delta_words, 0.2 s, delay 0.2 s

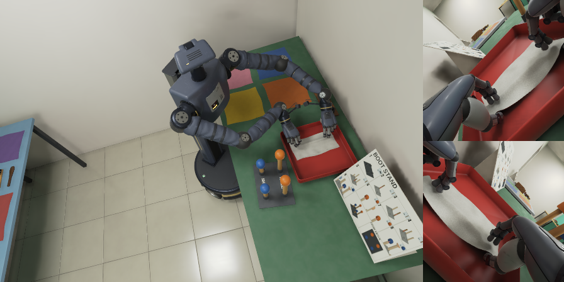R 180 1460 819, 6 96 -26, 40 -26 -88, 23, tips 15 28 124, 24 66 125, 6 66 125, -10 41 66, -22 39 59. L 357 1461 859, 6 96 -26, 1 26 97, 23, tips 15 -28 125, 24 -66 125, 6 -66 126, -10 -41 64, -22 -39 58. Base. Camera 1489, -18 84 51, 98 21 0

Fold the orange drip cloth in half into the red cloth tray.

R left 2 up 1 away 6 close 1t500500500i500499500m500499500r500500500l500500500 L left 1 away 6 close 1t500499499i500500501m500500500r500501502l500500501 B500500500
